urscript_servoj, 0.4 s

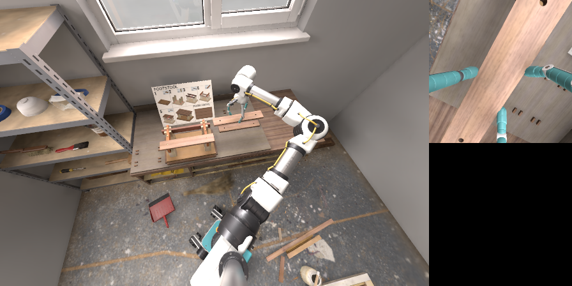R joints 22 112 -7 99 112 -95 45, 420 -631 221, 0 0 -100, 78 -63 0, 75, tips 0 -43 200, 38 23 200, -37 24 200. Torso joints 243. Base. Head -50 60. Camera 139 -63 949, 32 -38 -87, -77 -64 0
servoj([0.3882, 1.9566, -0.1172, 1.7223, 1.9540, -1.6565, 0.7779])
rq_move(146)
set_thumb([0.000, -0.043, 0.200])
set_index([0.038, 0.023, 0.200])
set_middle([-0.037, 0.024, 0.200])
set_torso([0.243])
set_base([0.000, 0.000, 0.0000])
set_head([-0.8722, 1.0466])

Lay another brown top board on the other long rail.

servoj([-0.0600, 2.1136, 0.2817, 1.6488, 2.0965, -1.5743, 0.8924])
rq_move(168)
set_thumb([0.000, -0.032, 0.199])
set_index([0.036, 0.016, 0.199])
set_middle([-0.034, 0.016, 0.199])
